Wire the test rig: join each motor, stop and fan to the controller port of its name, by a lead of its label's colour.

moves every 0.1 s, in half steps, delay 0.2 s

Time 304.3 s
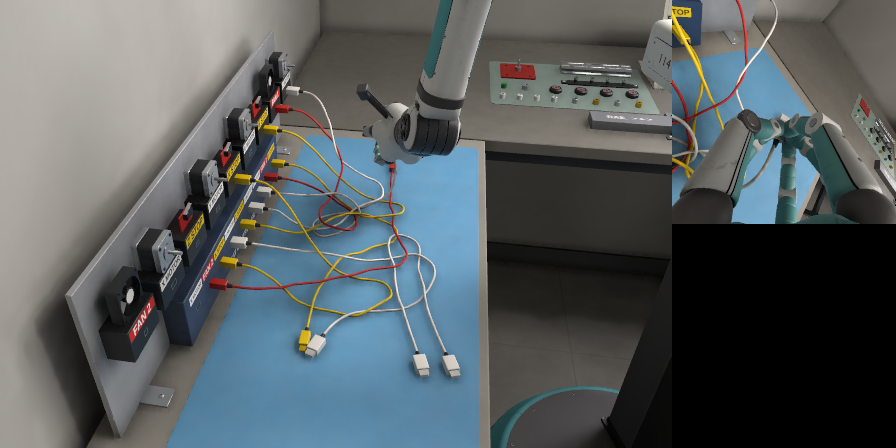C536 R521637508476550583597519516007t500491642i507498641m505508642r497515644l489488644e562507455

R428486463492432503500r510475481
R420490465491434505500
R409492469493434507500
R402496475497438510500
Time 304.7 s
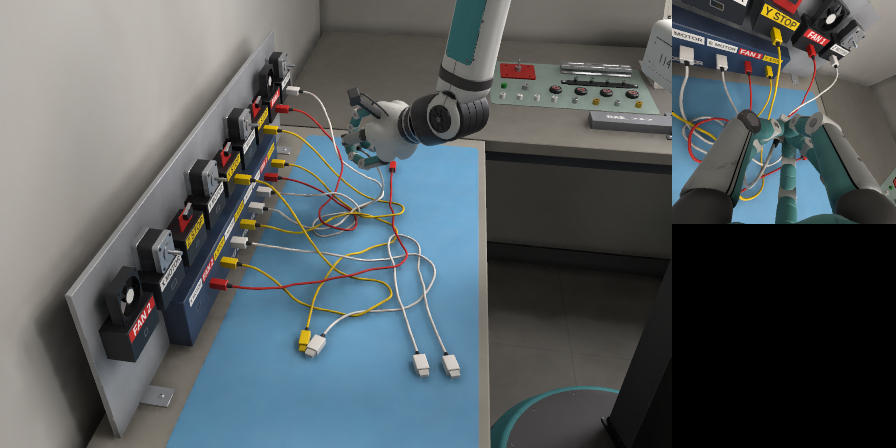C536 R505634499438552558576521562007t500491642i507498641m505508642r497515644l489488644e565501460

R399498484501448510500
R406502493503460510500
R423502501501476508500
R447502506499490506500
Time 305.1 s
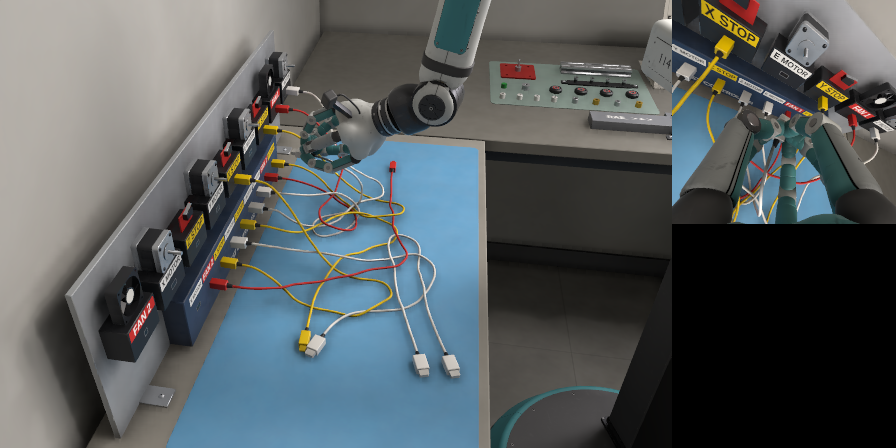C536 R482634491416549522538526589007t500491642i507498641m505508642r497515644l489488644e564507471

R475498507
hold
hold
hold
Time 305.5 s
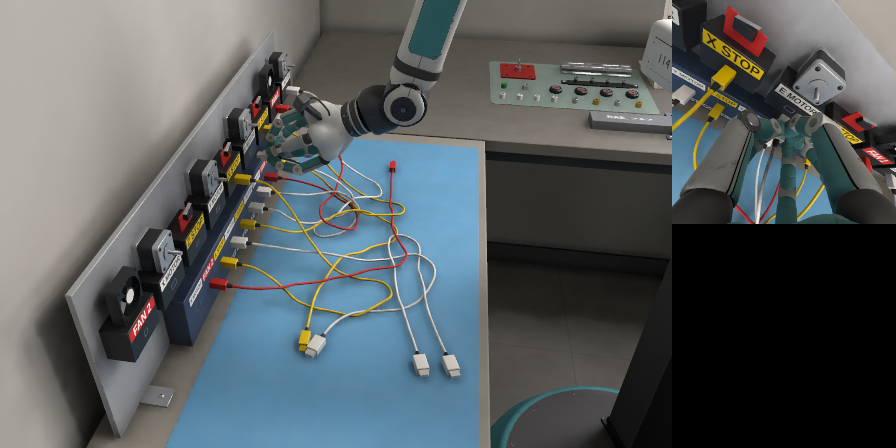C536 R472634491413546516530527592007t500491642i507498641m505508642r497515644l489488644e563510473

hold
R494498501500500502500
R488498503
R488498503
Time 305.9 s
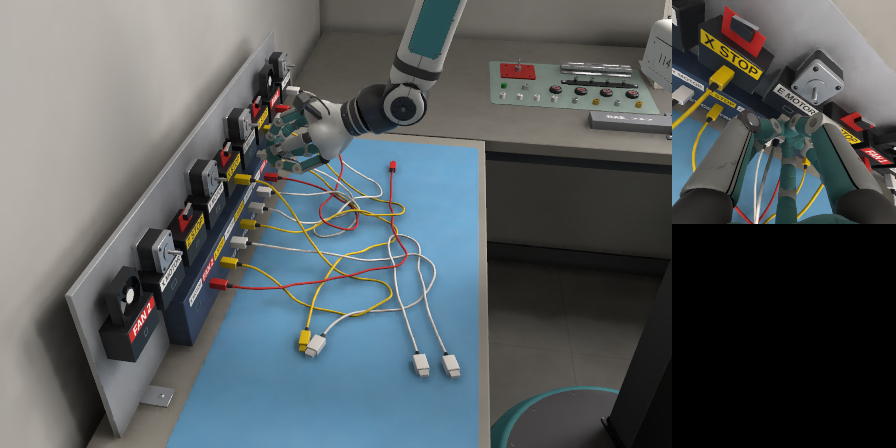C536 R472634491412546516530527591007t500491642i507498641m505508642r497515644l489488644e563510473

R492496501
R494496501
R494496501
R494498501
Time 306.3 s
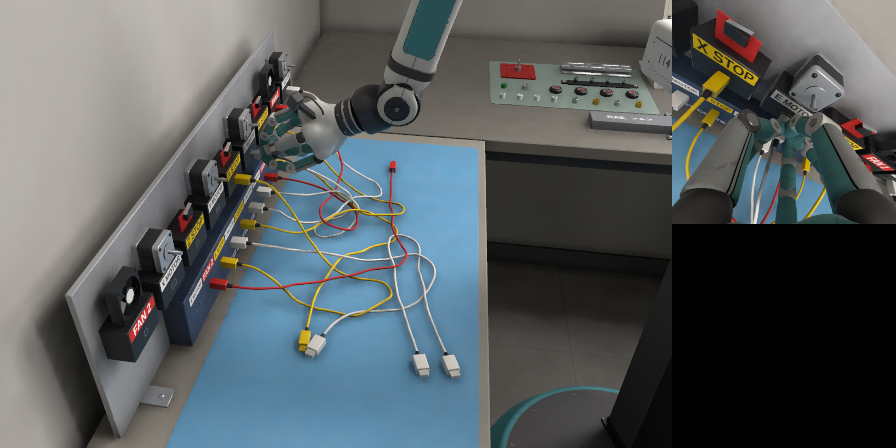C536 R469634492412545516530527591007t500491642i507498641m505508642r497515644l489488644e562511473

R492498501
R492498501
hold
hold
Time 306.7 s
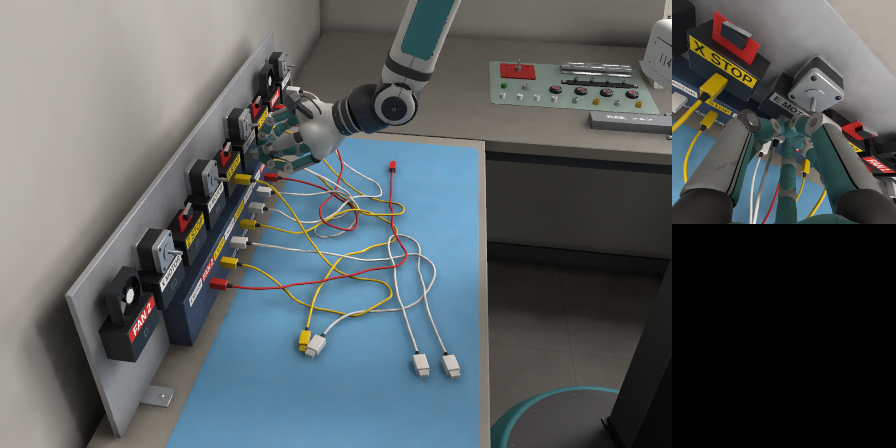C536 R468634492412545516530527591006t500491642i507499641m505508642r497515644l489488644e562512472

R496496502503500510500t500517488i476507480m485477478r513471475l527519476
R496496502504500519500t500526477i466510462m478468460r520462457l537524457
R494496501502500514500t500527475i465511459m477468457r520461454l538525454
R490496503m477467457r520461454
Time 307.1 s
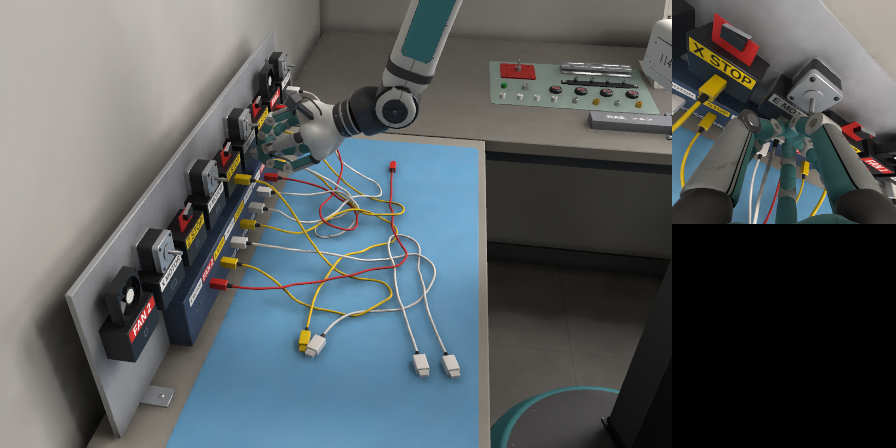C536 R468634492410541516529527592006t500492642i507499641m505508642r497515644l489488644e561513473

R486496502
R481498504
R479498504
R481498504
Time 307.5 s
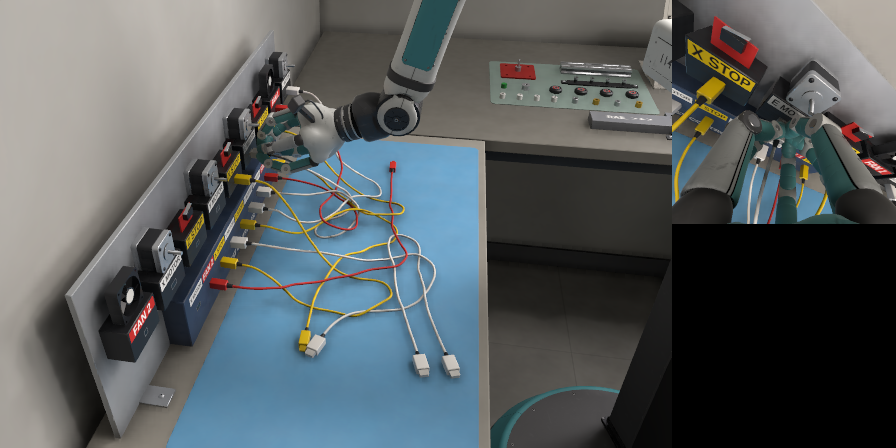C536 R467634492409538517528528592004t500494640i506499640m505508642r497514643l490488643e561515473

R479500504l536526455
hold
Ri465510460
R479500504500500502500
